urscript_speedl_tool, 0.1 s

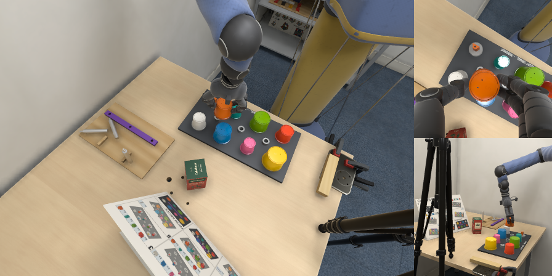R 105 633 498, 3 97 26, 100 -1 -6, 51, tips 0 -37 176, 15 37 178, -15 37 178. Base. Camera 783, 6 87 49, 100 -7 0

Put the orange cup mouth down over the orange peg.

speedl(in_tool([0.120, -0.031, 0.036, 0.01, 0.01, -0.08]), a=5)
rq_move(193)
set_thumb([0.000, 0.000, 0.000])
set_index([0.000, 0.000, 0.000])
set_middle([0.000, 0.000, 0.000])
set_base([-0.001, 0.000, -0.01])
